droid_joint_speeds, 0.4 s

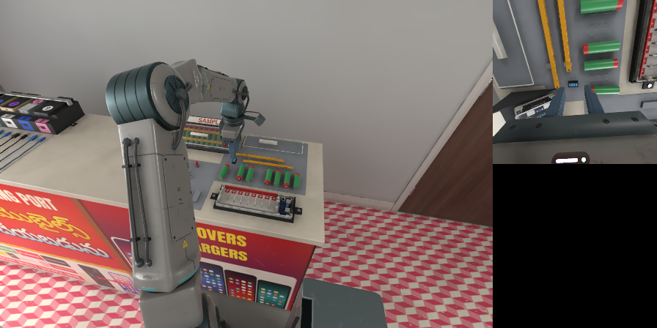R joints 62 35 -32 88 20 63 82, 123 -551 55, 1 1 -100, 1 100 1, 34. Torso joints 563. Base. Head -77 42. Camera -58 68 584, 16 -72 -68, -98 -22 0

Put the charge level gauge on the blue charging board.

[-0.01, 0.04, 0.00, -0.02, 0.02, -0.02, 0.06, 0.69, 0.000, 0.000, 0.000, 0.000, 0.00, 0.00]
